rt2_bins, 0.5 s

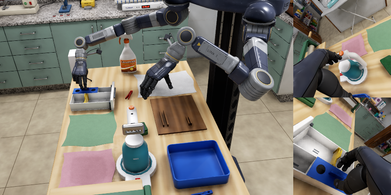R 466 -556 85, 9 6 -99, 74 66 10, 26, tips 15 25 125, 24 66 126, 6 65 125, -10 40 66, -21 40 59. L 516 29 321, 0 1 -100, -90 43 1, 96, tips 15 12 123, 21 -106 124, 4 -106 125, -13 -107 122, -28 -104 102. Base. Camera 1226 650 936, -59 -57 -57, -67 74 -4

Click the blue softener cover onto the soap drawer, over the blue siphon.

0 104 149 180 152 102 127 96 128 118 128 128 140 129 128 140 128 128 128 128 128 128 128 128 128 128 128 128 128 0 128 128 128 128 128 128 128 128 128 128 128 128 128 128 128 128 128 128
